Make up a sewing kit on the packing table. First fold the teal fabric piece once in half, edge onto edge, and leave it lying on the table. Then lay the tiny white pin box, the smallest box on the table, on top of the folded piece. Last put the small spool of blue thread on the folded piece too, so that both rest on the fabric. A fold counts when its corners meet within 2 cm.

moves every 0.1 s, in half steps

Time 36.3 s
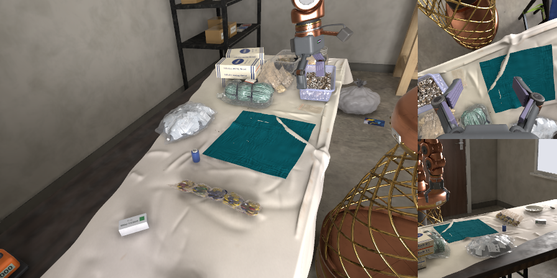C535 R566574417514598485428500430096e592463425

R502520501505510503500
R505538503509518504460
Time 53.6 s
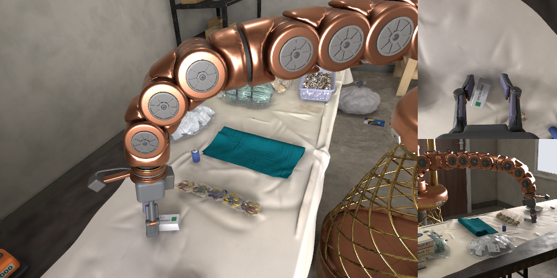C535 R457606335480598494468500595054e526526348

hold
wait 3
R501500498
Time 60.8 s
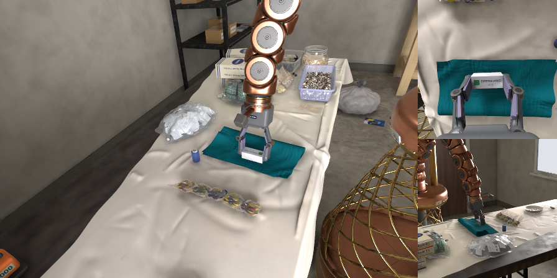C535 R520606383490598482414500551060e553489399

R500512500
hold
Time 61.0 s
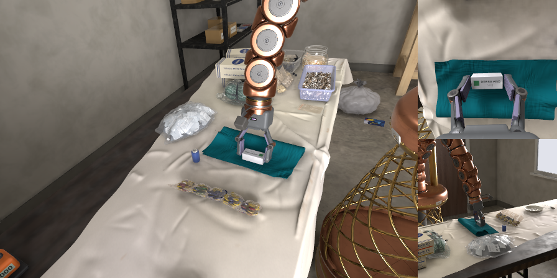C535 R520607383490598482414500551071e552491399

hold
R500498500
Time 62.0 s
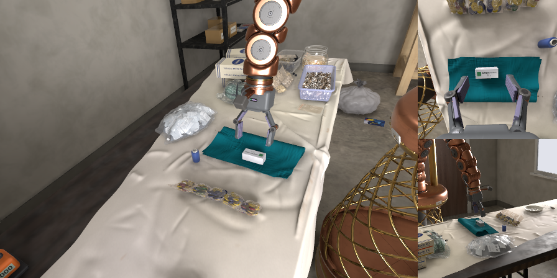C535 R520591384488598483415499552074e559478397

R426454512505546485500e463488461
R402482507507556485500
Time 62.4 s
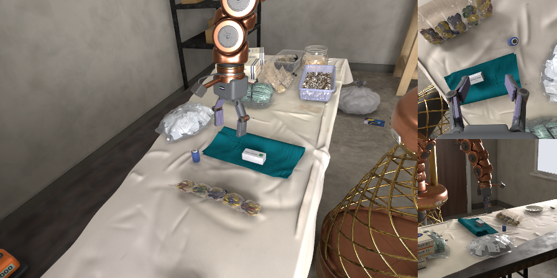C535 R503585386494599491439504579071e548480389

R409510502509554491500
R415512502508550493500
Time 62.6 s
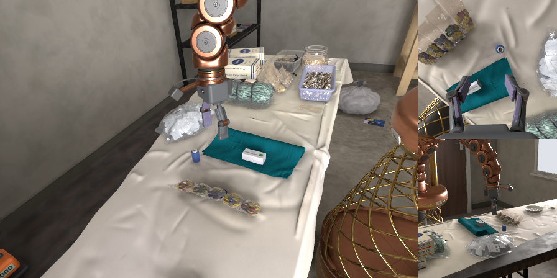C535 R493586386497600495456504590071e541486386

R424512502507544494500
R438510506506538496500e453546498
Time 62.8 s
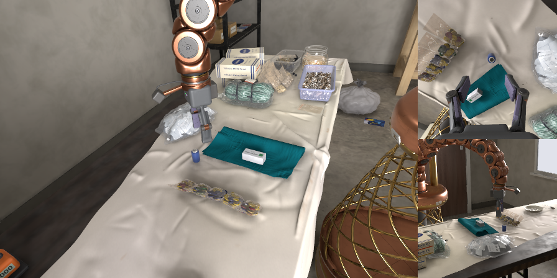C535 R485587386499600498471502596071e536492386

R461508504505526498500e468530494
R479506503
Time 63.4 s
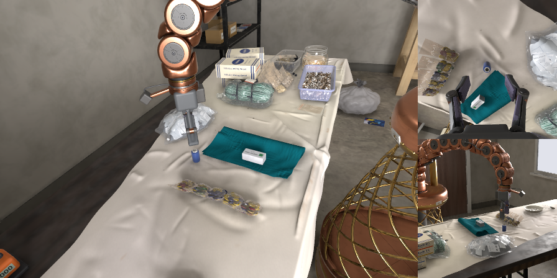C535 R479588387500600500482500598071e531496385

R504528500
R505552498500500500481
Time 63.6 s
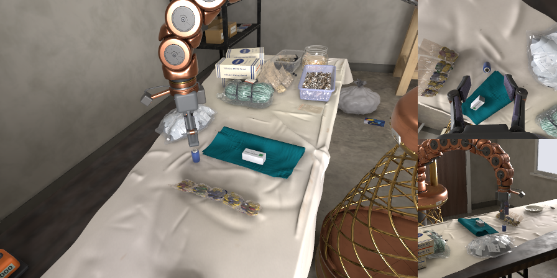C535 R480590387500600500483500598064e531497385

R505566498
R503564499
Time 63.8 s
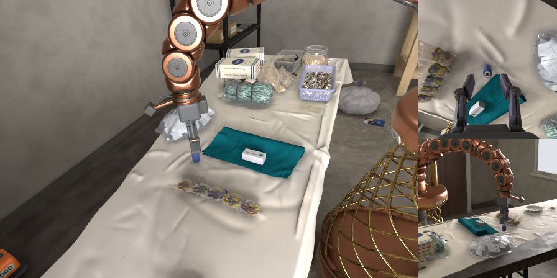C535 R480597387500600500482500598051e530501385

R503550499
R500534500
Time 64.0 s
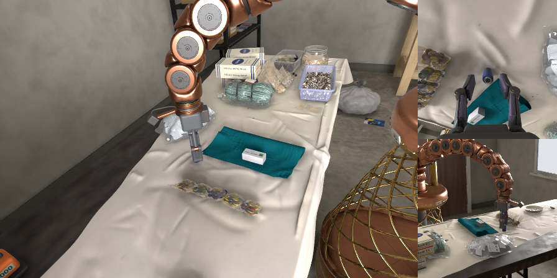C535 R481603387501600500482500598051e529505385

R500518500
hold
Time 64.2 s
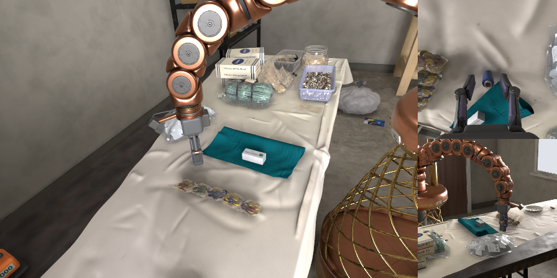C535 R480605387500600500482500598051e528507385

R500500500
hold
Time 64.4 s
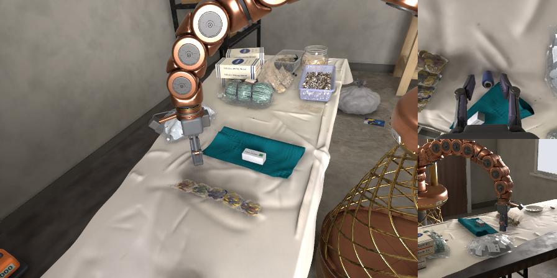C535 R480605387500600500482500598051e528507385

R500500500500500500469
hold
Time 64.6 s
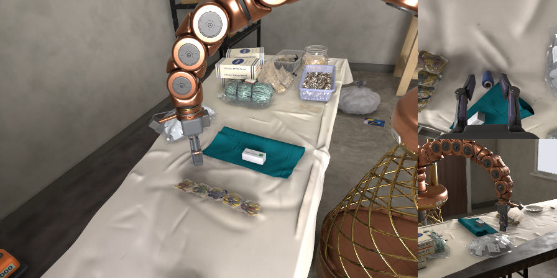C535 R480605387500600500482500598048e528507385

hold
hold
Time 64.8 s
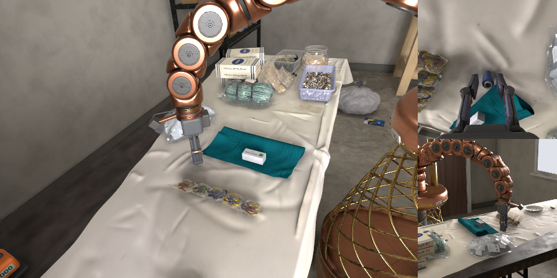C535 R480605387500600500482500598032e528507385

hold
hold
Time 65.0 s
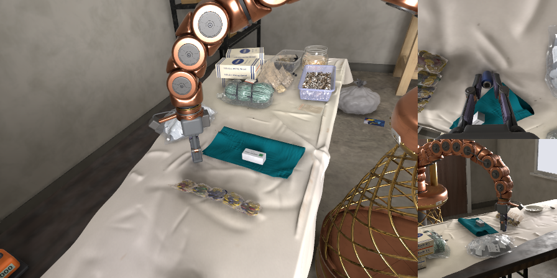C535 R480605387500600500482500598022e528507385

hold
R500482500
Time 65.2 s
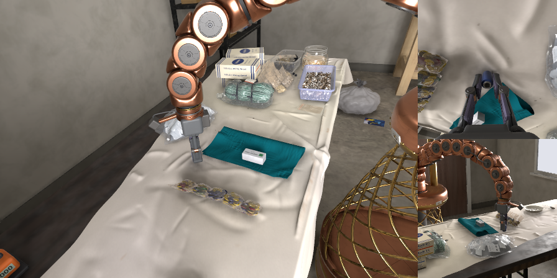C535 R480605387500600500482500598022e528507385

R500454500
R502422501
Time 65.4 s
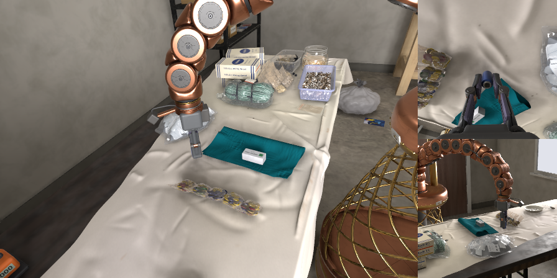C535 R481599387500600500482500598022e529504385

R504398502
R527408513500504500500
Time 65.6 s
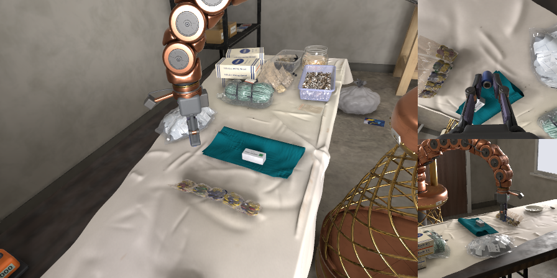C535 R481588387499600500483500598022e532496385

R564446532501508498500
R582484542499508497500
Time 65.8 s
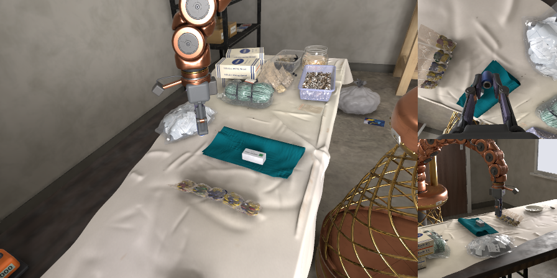C535 R489584391499600500486499599022e537488387

R575516537499508497500
R552536526
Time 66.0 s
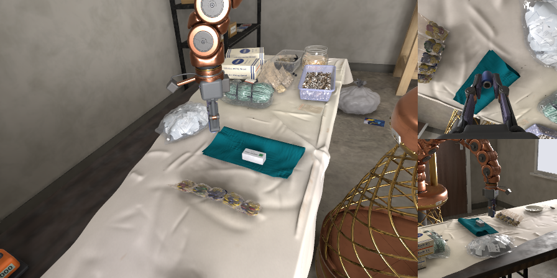C535 R496587394500600500488500599022e541485390

R529550514501504498500
R509542504
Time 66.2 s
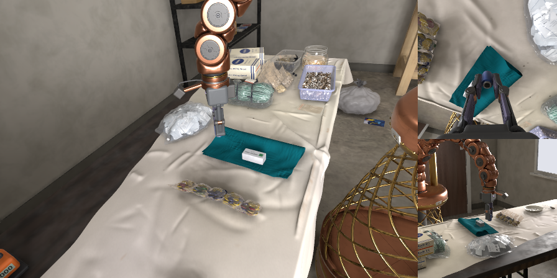C535 R498592395500600500489500599022e542487391

R502522501500500500500
hold
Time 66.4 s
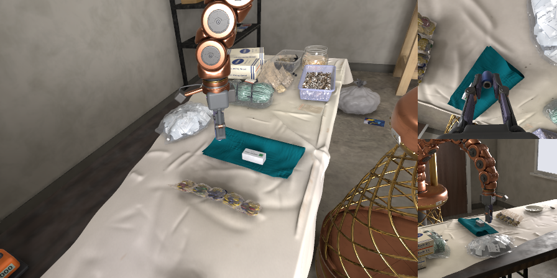C535 R498593395500600500489500599022e541489391

R500500500
hold
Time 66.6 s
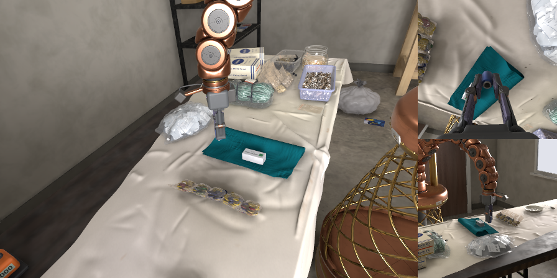C535 R498593395500600500489500599022e541489391

hold
hold
R500522500
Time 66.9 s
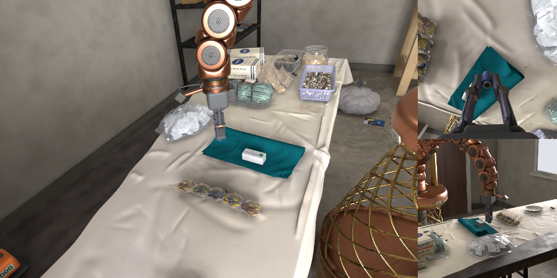C535 R498594395500600500489500599022e541489391

R500544500
R502546501
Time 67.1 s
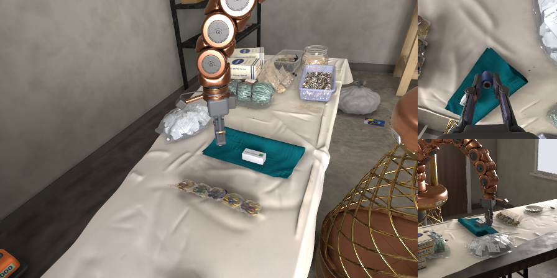C535 R498600395500600500489500599022e540492391

R502532501
R500524500
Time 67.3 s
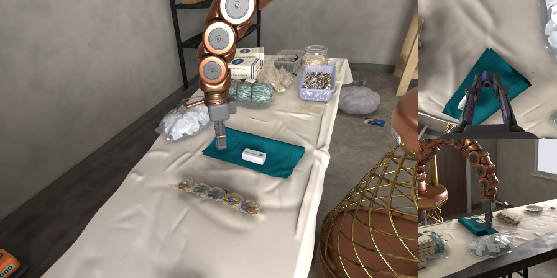C535 R498602395500600500489500599022e539495391

R500520500500500500515
R500512500
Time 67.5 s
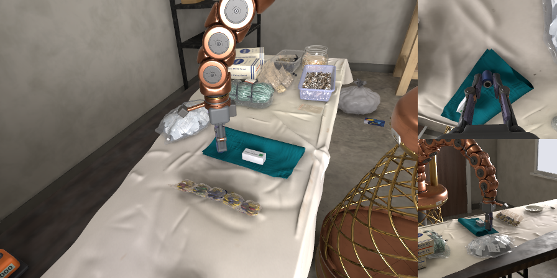C535 R498604395500600500489500599026e538496391

hold
hold
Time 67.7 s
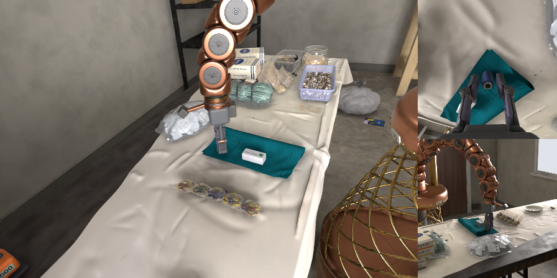C535 R498605395500600500489500599037e538497391

hold
hold
R500472500
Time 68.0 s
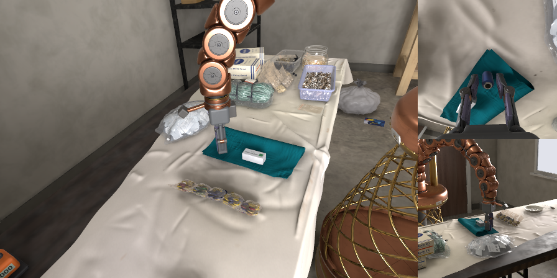C535 R498605395500600500489500599037e538497391

R500440500
R502408501
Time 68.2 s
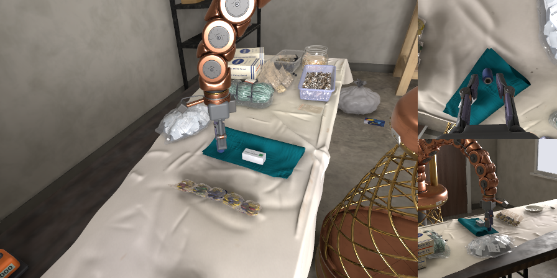C535 R498599395500600500489500599037e539492391

R506394501500500500539
R521388499
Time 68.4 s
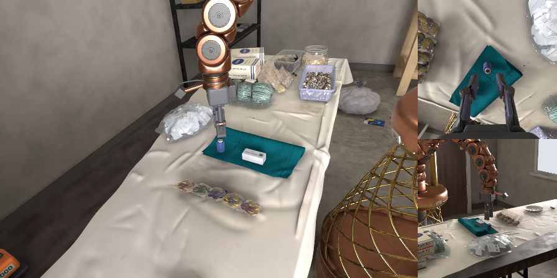C535 R499588395499600500489500599038e543485390

R532394497501500498540
R537414497499500497540
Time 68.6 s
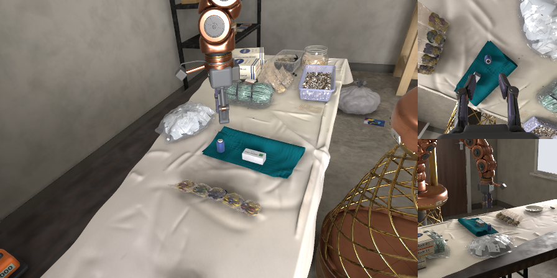C535 R502576395499600500489500599052e549476390

R527440499499500497540
R515468500501500498536
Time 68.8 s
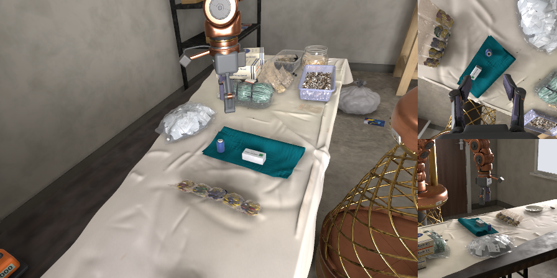C535 R505570394499600500489500599069e553471389

hold
hold
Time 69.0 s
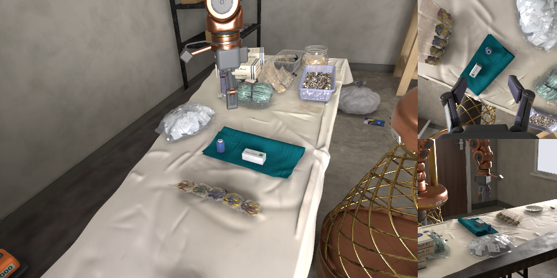C535 R506568394499600500489500599086e554470389

hold
hold
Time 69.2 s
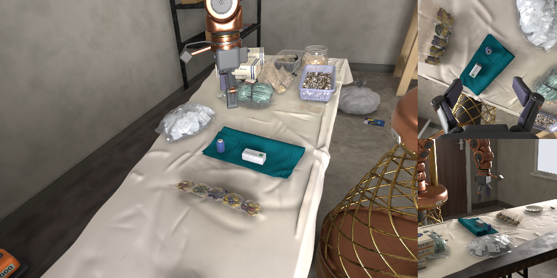C535 R506568394500600500489500599096e554470389

hold
hold
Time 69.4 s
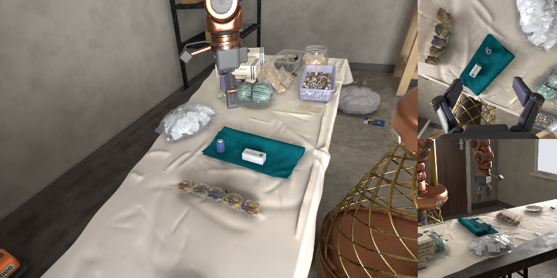C535 R506568394500600500489500599096e553470389

hold
hold
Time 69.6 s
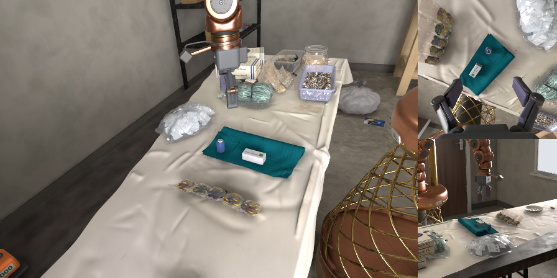C535 R506568394500600500489500599096e553470389

hold
hold
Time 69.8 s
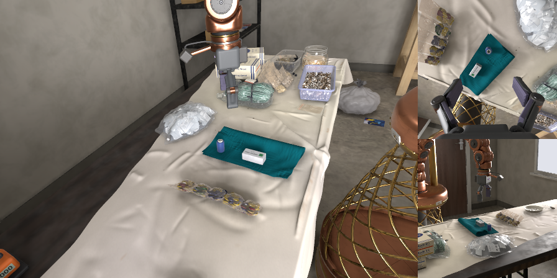C535 R506568394500600500489500599096e553470389

hold
hold
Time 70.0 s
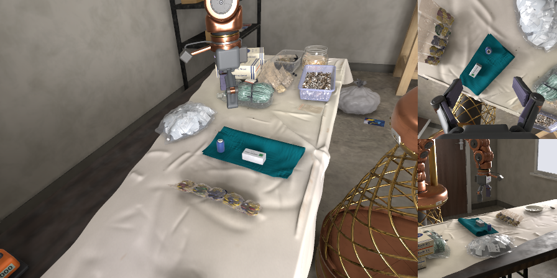C535 R506568394500600500489500599096e553470389

done
